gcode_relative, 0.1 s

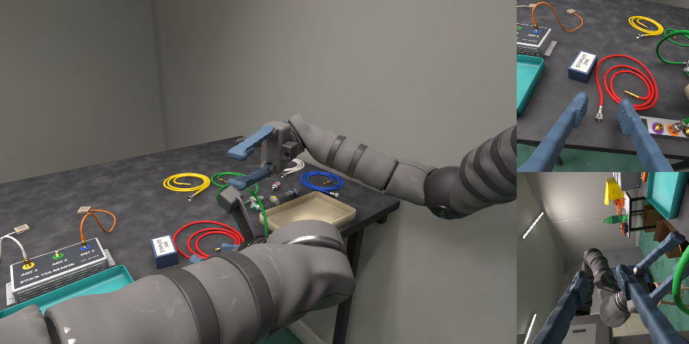R 508 -230 192, -1 100 1, 3 1 -100, 38. L 512 -155 51, 78 -34 -52, -40 -92 0, 42. Camera 234 183 396, 46 -80 -39, -86 -50 1

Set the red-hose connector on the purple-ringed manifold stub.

T2 G91 G1 X2.7 Y-1.6 Z-8.1 A0.4 B0.3 C-0.5 S23.7
